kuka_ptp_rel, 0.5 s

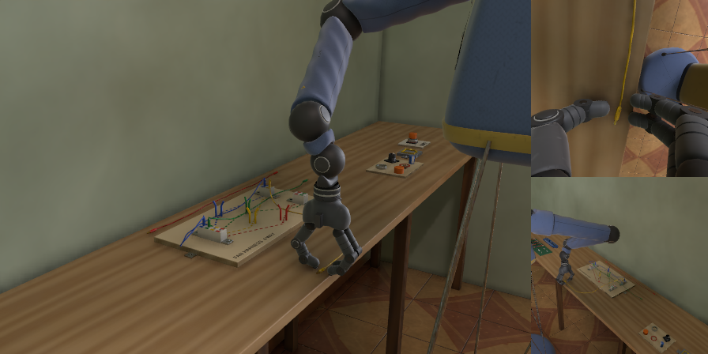R joints 76 18 -123 117 -61 -29 2, 451 -21 3, 0 0 -100, -100 -7 0, 28, tips 0 -26 158, 15 24 160, -15 24 160. Torso joints 899. Base. Camera -66 1033 604, 52 -80 -31, -84 -54 0

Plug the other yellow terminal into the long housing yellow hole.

PTP_REL {A1 -0.12, A2 -0.06, A3 -0.08, A4 -0.26, A5 0.18, A6 0.00, A7 -0.20}
GRIP(19.4)
SET_thumb({thumb_x 0.0, thumb_y 5.1, thumb_z -0.1})
SET_index({index_x 0.0, index_y -4.4, index_z 0.2})
SET_middle({middle_x 0.0, middle_y -4.5, middle_z 0.1})
